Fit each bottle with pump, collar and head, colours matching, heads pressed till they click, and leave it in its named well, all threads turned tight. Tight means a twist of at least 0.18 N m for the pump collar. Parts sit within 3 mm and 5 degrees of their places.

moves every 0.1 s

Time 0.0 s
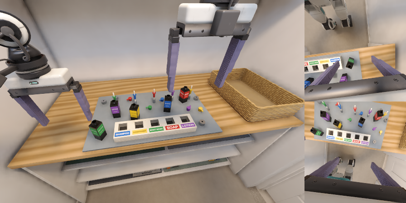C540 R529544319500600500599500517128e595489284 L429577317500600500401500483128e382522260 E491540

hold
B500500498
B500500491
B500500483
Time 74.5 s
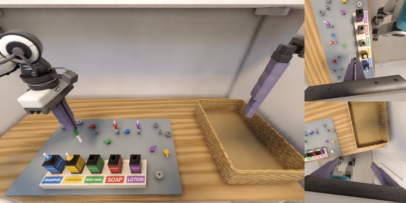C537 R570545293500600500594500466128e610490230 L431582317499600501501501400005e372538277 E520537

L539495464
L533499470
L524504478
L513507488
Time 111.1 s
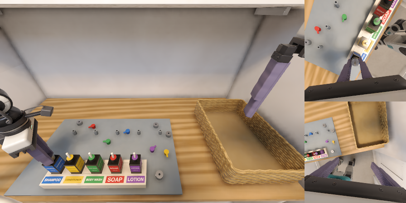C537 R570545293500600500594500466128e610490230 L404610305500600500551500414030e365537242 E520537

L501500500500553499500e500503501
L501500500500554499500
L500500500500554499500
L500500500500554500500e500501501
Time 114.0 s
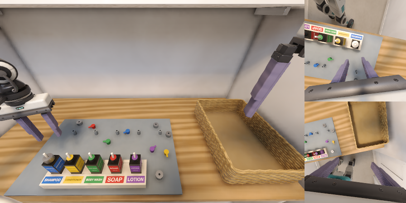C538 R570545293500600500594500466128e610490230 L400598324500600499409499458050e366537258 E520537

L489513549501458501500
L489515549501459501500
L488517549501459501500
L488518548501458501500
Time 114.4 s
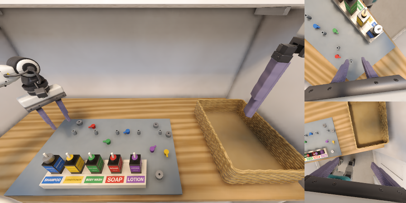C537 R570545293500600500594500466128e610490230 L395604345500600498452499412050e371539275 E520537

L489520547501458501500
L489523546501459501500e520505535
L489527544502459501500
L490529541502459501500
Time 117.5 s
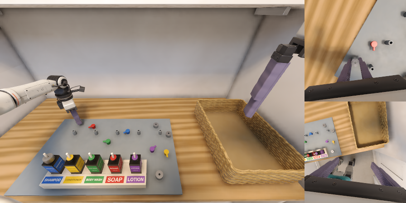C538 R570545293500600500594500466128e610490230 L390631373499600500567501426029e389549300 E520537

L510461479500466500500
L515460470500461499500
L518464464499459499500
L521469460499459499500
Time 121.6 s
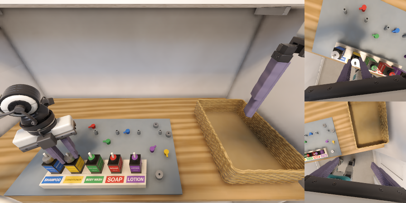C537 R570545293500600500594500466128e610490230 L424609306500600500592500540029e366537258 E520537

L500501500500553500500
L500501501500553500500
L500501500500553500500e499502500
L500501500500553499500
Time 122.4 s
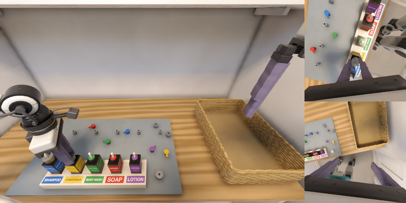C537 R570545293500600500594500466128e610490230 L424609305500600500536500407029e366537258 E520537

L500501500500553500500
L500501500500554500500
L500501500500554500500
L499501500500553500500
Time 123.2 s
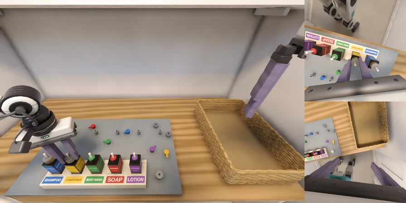C537 R570546293500600500594500466128e610490230 L424609305500600500405500469029e366538258 E520537

L500501500500553501500
L500501500501553501500
L499501500500553500500
L499501501500550500500e500502500
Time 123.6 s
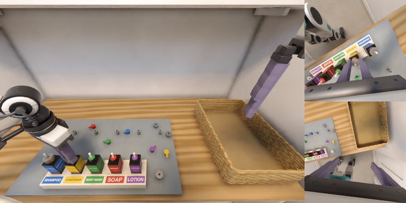C537 R570546293500600500594500466128e610490230 L424609305500600500411500546029e366537258 E520537

L500501501500531500500
L500501501500511500500
hold
hold
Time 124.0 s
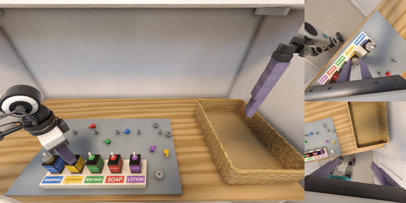C537 R570545293500600500594500466128e610490230 L424609305500600500422500562029e366537258 E520537

L500501500501500500512
hold
L500501501500499500500
hold
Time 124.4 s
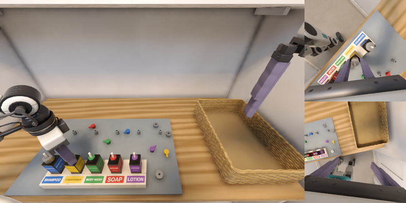C537 R570545293500600500594500466128e610490230 L424609306500600500422500562041e366537258 E520537

hold
hold
L500499500500496500500
L500499500500478500500
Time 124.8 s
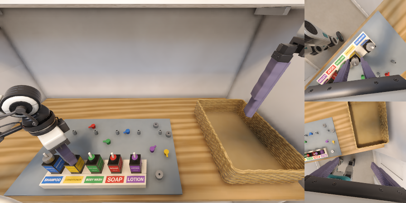C537 R570545293500600500594500466128e610490230 L424609306500600500417500556041e366537258 E520537

L500500500500459500500
L500500500500450500500
L500500500500448500500
L500500500500448500500e500503501
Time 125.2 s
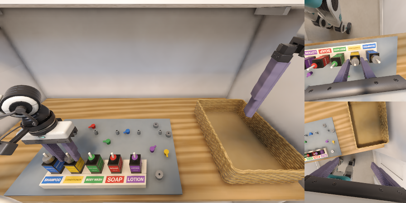C537 R570545293500600500594500466128e610490230 L424609306500600500401500485041e366536258 E520537

L500500500500448500500
L500500500500448500500
L500501499499448500500
L500500500500448500500
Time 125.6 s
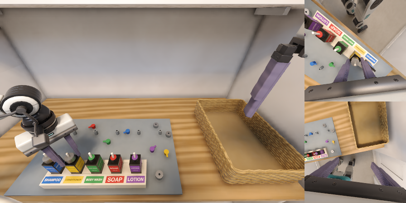C537 R570545293500600500594500466128e610490230 L424609305500600500441499419041e366537258 E520537

L500500500500448500500
L500500500500448500500e499503500
L500500500500448500500
L500500500500448500500
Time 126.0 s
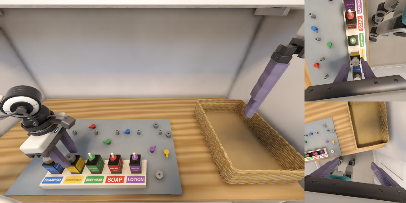C537 R570545293500600500594500466128e610490230 L424610305500600500516500401041e366538258 E520537

L500500500500448500500
L500500500500448500500
L500500500500448500500
L500500500500448500500e500503500
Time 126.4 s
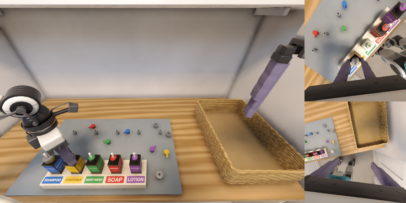C537 R570545293500600500594500466128e610490230 L424610306500600500581500442041e366537258 E520537

L500500500500448500500
L500500500500448500500
L500500500500448500500
L500500500500448500500
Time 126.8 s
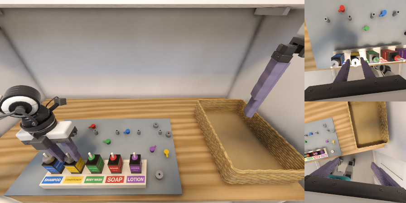C537 R570545293500600500594500466128e610490230 L424609305501600500599499517041e366537258 E520537

L500500500500448500500
L500500500500448500500e500504501
L500500500500448500500
L500500501500448500500
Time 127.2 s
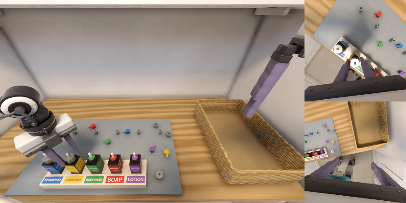C537 R570545293500600500594500466128e610490230 L424610306501600501558499582041e366538257 E520537

L500500500499448500500
L500500500500448500500
L500500500500451501500
L500500500500470500500
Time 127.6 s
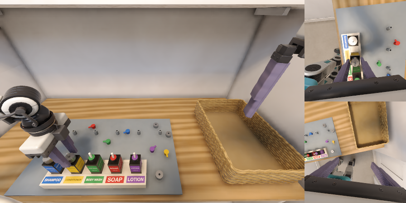C537 R570545293500600500594500466128e610490230 L424610306500600501489499599041e366537258 E520537

L500500500500490500500
hold
L500500500500500500479
hold
hold
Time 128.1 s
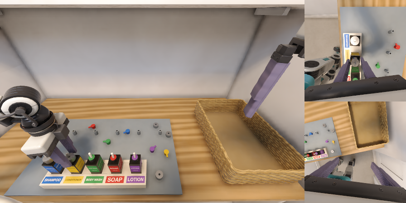C537 R570545293500600500594500466128e610490230 L424610306500600501485499599041e366537258 E520537

hold
hold
hold
L500500500500504500500
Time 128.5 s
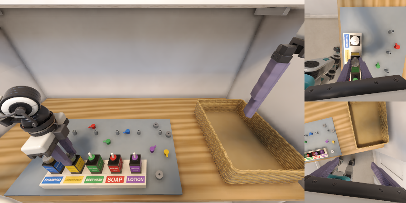C537 R570545293500600500594500466128e610490230 L424610306500600501486499599030e366537258 E520537

L500500500500523500500
L500500500500543500500e500502500
L500500500500551500500
L500500500500553500500
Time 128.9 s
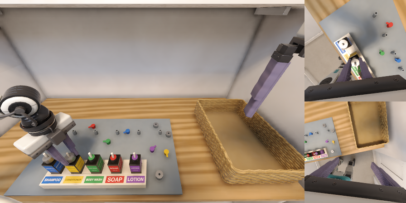C537 R570545293500600500594500466128e610490230 L424609306500600500546499589030e366537258 E520537

L500500500500554500500
L500500500500554500500
L500500500500554500500e500504502
L500500500500554501500
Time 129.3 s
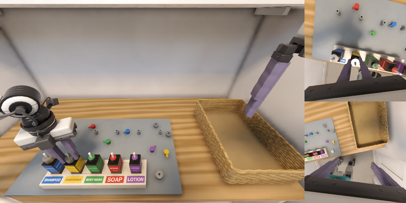C537 R570545293500600500594500466128e610490230 L424610306501600500596499527030e366537258 E520537

L500500500500554501500
L499500500500553500500
L499500500500553500500
L499500500501554500500
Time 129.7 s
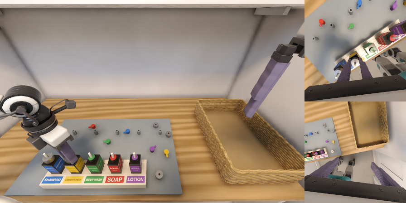C537 R570545293500600500594500466128e610490230 L424610306501600499586499449030e366537258 E520537

L499500500501554500500
L500500500500554500500e499503501
L500500500500554501500
L500500500501554501500
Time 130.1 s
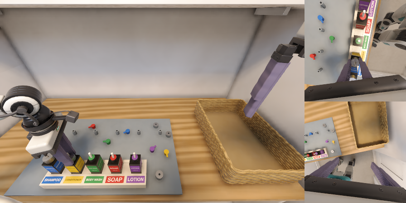C537 R570545293500600500594500466128e610490230 L424610305500600499521499402030e366537258 E520537

L499500500501554500500
L499500501500553500500
L499500501500553500500
L500500501501554500500e500504501
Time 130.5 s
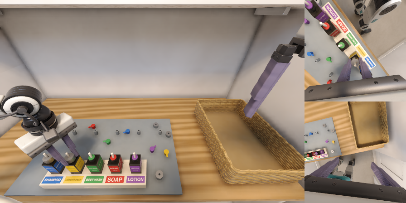C537 R570545293500600500594500466128e610490230 L424610305500600499444499417030e366536258 E520537

L500500500501554500500
L500500501501554500500
L500500501501554500500
L500500500500554500500
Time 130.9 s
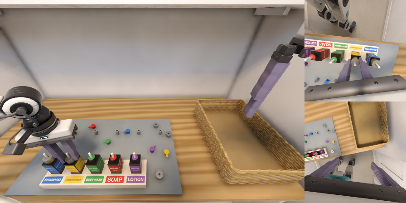C537 R570545293500600500594500466128e610490230 L424610306500600500401500484030e366537258 E520537

L500500499500555500500
L500500500500551500500
L500500499500533501500
L499500500500513501500
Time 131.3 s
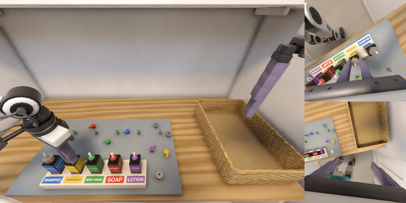C537 R570545293500600500594500466128e610490230 L424610305500600500408500540030e366536258 E520537

hold
hold
L500500500500513500500
L500500500500524500500e500503501
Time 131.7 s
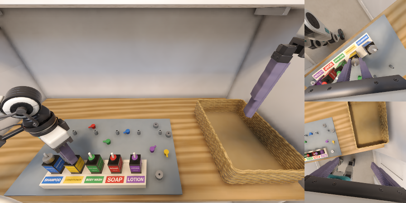C537 R570545293500600500594500466128e610490230 L424610306500600500415500552029e366536258 E520537

L499500500500517500500
L500500501500508500500
hold
hold
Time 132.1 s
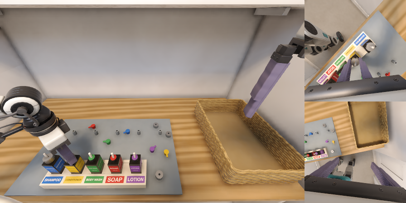C537 R570545293500600500594500466128e610490230 L424610306500600500420500560029e366537258 E520537

L500500500501501500521
hold
hold
hold
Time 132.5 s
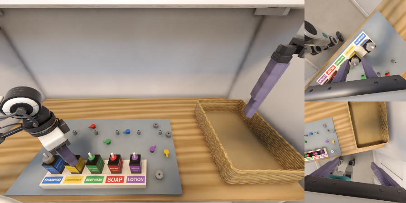C537 R570545293500600500594500466128e610490230 L424610306500600500420500561050e366537258 E520537

hold
hold
L500498500
L500491500
L500481500
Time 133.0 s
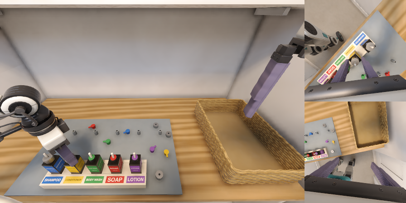C537 R570545293500600500594500466128e610490230 L424608306500600500421500561050e366537258 E520537

L499471500
L501467501500499501500
L510476508499491500500
L521488517499481500500
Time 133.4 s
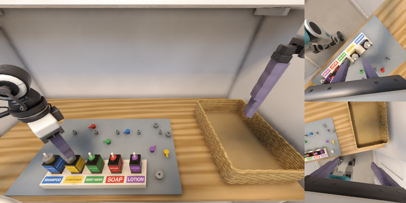C537 R570545293500600500594500466128e610490231 L426596307500600501417500556050e367538261 E520537

L532497525499472500500
L540501531500466500500
L543504533500464500500
L543506534500463500500
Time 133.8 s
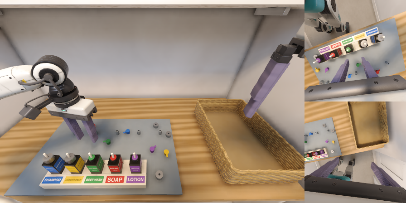C537 R570545293500600500594500466128e610490230 L442596320500600500401500512050e376540285 E520537

L543508533500463500500e535504546
L542509534501463500500e538502541
L542510534501463500500e537502535
L542511533501463500500e539505531
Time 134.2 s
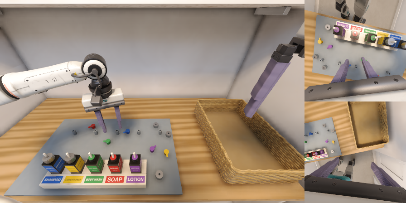C537 R570545293500600500594500466128e610490230 L461599334499600499410499457050e393541304 E520537

L542512534501463500500e542507528
L542514534501463499500e542506524
L541515534502463499500
L540515534502463500500
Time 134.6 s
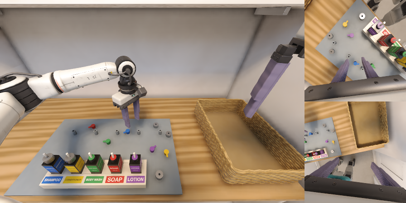C538 R570545293500600500594500466128e610490230 L479605349500600499446499416050e413544316 E520537

L540518533501463500500
L539521532501463500500
L538524532502463500500
L535528530502463499500
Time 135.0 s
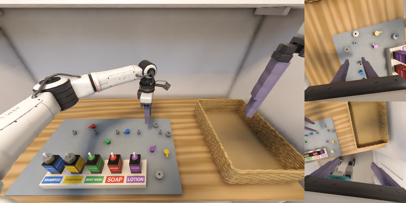C537 R570545293500600500594500466128e610490230 L497614362499600498499498400050e435548321 E520537

L527533524502466499500
L518534517502471500500
L508526510502483500500
L501514505
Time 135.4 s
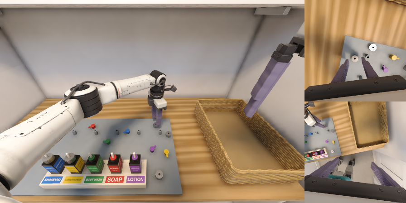C538 R570545293500600500594500466128e609490230 L506627369500600499539499408050e450553320 E520537

L498505502501499499500
hold
L500500501
hold
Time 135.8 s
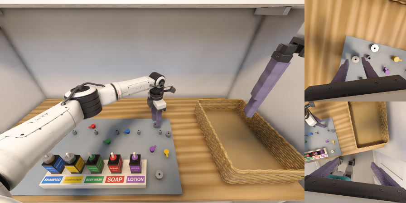C537 R570545293500600500594500466128e610490230 L506629370501600500540499408050e450554320 E520537

L500502500
L500509500500500501500
L500517499
L500520499
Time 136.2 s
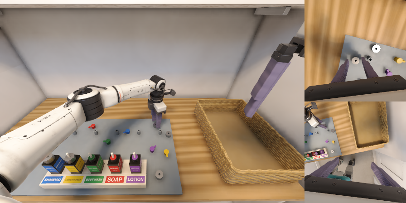C537 R570545293500600500594500466128e610490230 L505634370499600499540500408050e451556320 E520537

L500517500
L500509500501500500500
hold
hold
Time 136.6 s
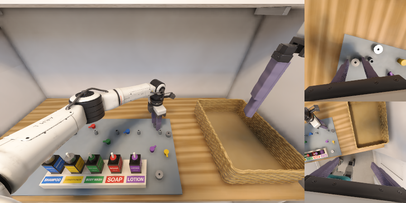C537 R570545293500600500594500466128e610490230 L506637370499600500540500408050e451558319 E520537

L500500500500500500471
L500501500
hold
hold
hold
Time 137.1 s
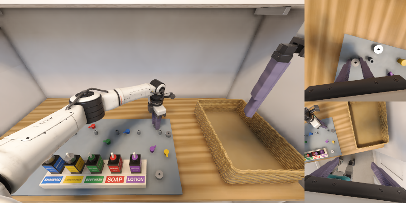C537 R570545293500600500594500466128e610490230 L505637370499600500540500408030e451558319 E520537

hold
hold
hold
L500491499500496500500
L498480498500490500500
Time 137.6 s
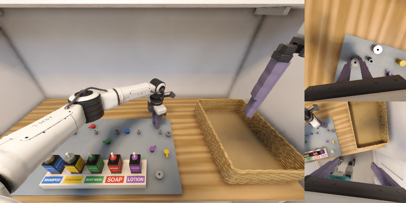C538 R570545293500600500594500466128e610490230 L505635369500600500544501410030e451557319 E520537

L491469491500481500500
L483462482499472500500
L476461475499467500500
L471465471499466500500
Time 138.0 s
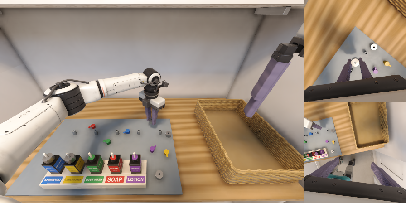C537 R570545293500600500594500466128e610490230 L497619361500600501577501437030e437552321 E520537

L469471467499466500500
L467474466498466500500
L466476465498466500500
L466478464499465500500
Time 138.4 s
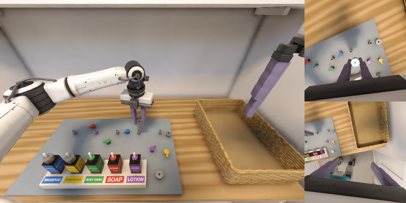C537 R570545293500600500594500466128e610490230 L483607346500600501599500483030e417548317 E520537

L465480463499465501500
L465482463498466501500
L465483462498466500500
L464485462498466500500
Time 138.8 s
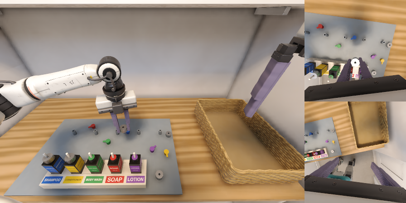C538 R570545293500600500594500466128e610490230 L468600330500600501594499534030e399546308 E520537

L463486462498466500500
L463487462499466500500
L464489462499466501500
L465492462498467501500
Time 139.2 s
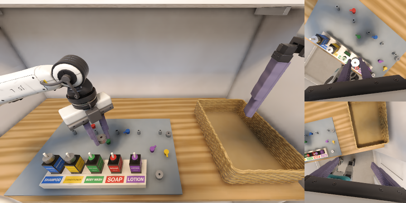C537 R570545293500600500594500466128e610490230 L452594314500600501565499576030e383542294 E520537

L470497469498472500500
L478503477499479500500
L488506488499488500500
L496507496
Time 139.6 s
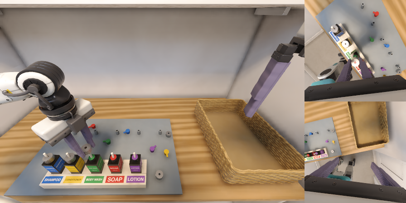C537 R570545293500600500594500466128e610490230 L444596306501600500543500590030e374540281 E520537

L500505500
hold
hold
hold
L500505500501500501500
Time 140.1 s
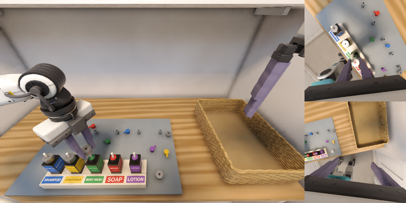C537 R570545293500600500594500466128e610490230 L444597306500600500543500590030e374540281 E520537

L500511501
L500514501
L500514500
L500511500
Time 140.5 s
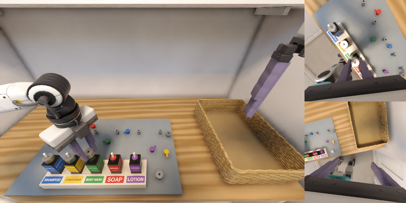C537 R570545293500600500594500466128e610490230 L444603306500600500543500590030e374541281 E520537

L500508500
hold
hold
hold
